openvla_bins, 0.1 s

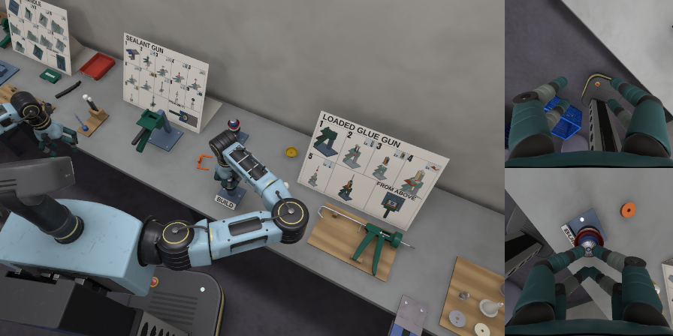R -73 44 1205, 5 51 86, 83 -49 25, 7, tips 18 -12 128, 19 11 129, -19 5 130, -19 -5 130. L -670 -74 1233, 5 52 85, 98 -19 6, 59, tips 19 37 131, 19 -38 131, -19 -37 131, -19 37 131. Base. Camera 1180, -5 -51 -86

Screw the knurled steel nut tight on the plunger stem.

127 128 128 129 140 147 0 128 128 128 128 128 128 128 128 128 128 128 128 128 128 128 128 128 128 133 128 128 128 128 128 128 128 128 128 128 128 128 128 128 128
